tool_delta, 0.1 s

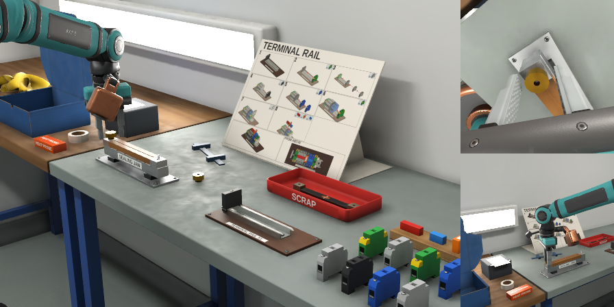R -319 563 1850, 0 100 0, 95 0 32, 40. Camera 635, -1 32 95, 100 3 0

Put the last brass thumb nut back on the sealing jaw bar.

R498501486500500487500
